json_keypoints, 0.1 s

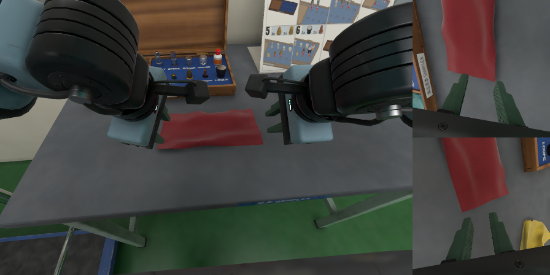R 464 -160 87, 49 4 -87, 87 0 49, 25. L 461 70 87, 37 -6 -93, -89 26 -37, 38. Base. Head -4 53. Camera 231 -5 354, 60 -4 -80, -7 -100 0
{"right": {"points": [405.1, -165.0, 191.4, 444.3, -160.0, 75.9, 483.4, -160.0, 97.9]}, "left": {"points": [416.6, 76.9, 198.4, 435.0, 77.7, 76.4, 487.0, 62.8, 98.0]}, "base": [0.0, 0.0, 0.000], "head": [-0.069, 0.926]}

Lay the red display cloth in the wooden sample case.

{"right": {"points": [422.3, -179.6, 202.2, 450.8, -176.3, 83.3, 494.3, -176.5, 103.4]}, "left": {"points": [432.5, 70.2, 206.7, 438.7, 77.3, 83.3, 493.0, 54.3, 99.9]}, "base": [0.1, 0.0, 0.000]}
